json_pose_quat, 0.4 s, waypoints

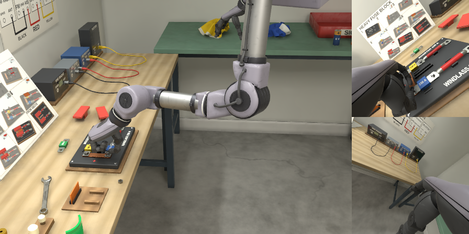R 408 -474 183, 0 0 -100, 100 0 0, 96, tips 15 -12 123, 26 105 124, 5 106 125, -16 106 122, -40 102 103. L 431 385 37, -1 -1 -100, -94 -35 1, 5, tips 15 -32 108, 22 -60 110, 5 -44 74, -11 -40 66, -27 -38 59. Base. Camera -303 1189 704, 46 -76 -46, -86 -50 -3
{"right": {"position": [0.408, -0.474, 0.183], "rotation": [0.000, 0.707, 0.707, 0.000], "gripper": 0.096, "thumb": [0.015, -0.012, 0.123], "index": [0.026, 0.105, 0.124], "middle": [0.005, 0.106, 0.125], "ring": [-0.016, 0.106, 0.122], "little": [-0.040, 0.102, 0.103]}, "left": {"position": [0.431, 0.385, 0.037], "rotation": [0.006, 0.822, -0.569, -0.001], "gripper": 0.005, "thumb": [0.015, -0.032, 0.108], "index": [0.022, -0.060, 0.110], "middle": [0.005, -0.044, 0.074], "ring": [-0.011, -0.040, 0.066], "little": [-0.027, -0.038, 0.059]}, "base": [0.000, 0.000, 0.000]}

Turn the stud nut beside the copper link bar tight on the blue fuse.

{"left": {"position": [0.428, 0.384, 0.038], "rotation": [-0.002, 0.993, -0.117, -0.001], "index": [0.023, -0.060, 0.110], "ring": [-0.012, -0.040, 0.066]}}
